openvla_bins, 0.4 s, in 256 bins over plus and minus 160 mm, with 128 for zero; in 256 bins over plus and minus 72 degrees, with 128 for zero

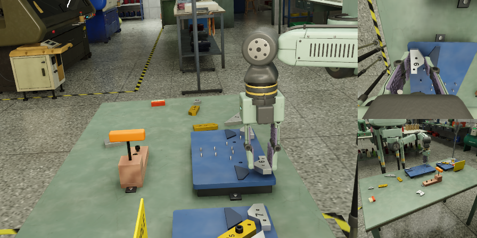R 179 87 832, 7 94 34, -100 7 4, 33. Base. Camera 446, -7 -94 -34

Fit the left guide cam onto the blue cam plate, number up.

129 142 134 128 128 128 45 128 128 128
